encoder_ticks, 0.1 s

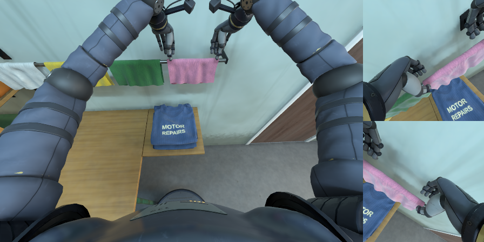R joints 91 36 -67 80 68 -81 37, 668 -180 1292, -1 8 -100, 99 10 -1, 37, tips 15 21 125, 21 73 126, 4 73 125, -13 73 122, -28 75 109. L joints 87 12 -59 73 51 -89 46, 668 15 1292, 0 -8 -100, -100 10 0, 36, tips 15 -22 124, 21 -73 125, 4 -72 125, -12 -73 122, -28 -75 109. Torso joints 853. Base. Head -3 54. Camera 124 -4 1554, 58 -3 -81, -5 -100 0
3083,2459,1284,2963,2823,1126,2469,37,15,21,125,21,73,126,4,73,125,-13,73,122,-28,75,109,3037,2184,1376,2874,2633,1033,2577,36,15,-22,124,21,-73,125,4,-72,125,-12,-73,122,-28,-75,109,853,0,0,2048,2016,2668

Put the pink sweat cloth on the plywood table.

3065,2463,1281,2969,2812,1142,2473,37,15,21,125,21,73,125,4,73,125,-13,73,122,-27,75,109,3019,2187,1371,2880,2622,1046,2580,36,15,-21,124,21,-72,125,4,-73,125,-12,-74,121,-28,-75,109,853,0,0,2048,2017,2668
